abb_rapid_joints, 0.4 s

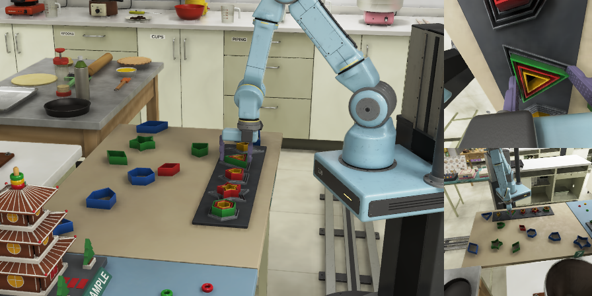R joints 41 35 14 136 -5 12 -96, 378 -151 833, 6 12 -99, 91 -42 0, 72. Torso joints 511. Base. Camera 919 1495 1527, -25 -90 -36, -96 27 0
MoveAbsJ [41.2,35.2,14.0,135.9,-4.6,11.8,-96.1], vmax, fine, tool0;
g_MoveTo 72.0;
Set_torso [511.2];
Set_base [0.0,0.0,0.0];

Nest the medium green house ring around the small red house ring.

MoveAbsJ [42.5,31.8,15.4,135.8,-5.4,16.0,-97.1], vmax, fine, tool0;
Set_base [0.0,-0.1,0.0];
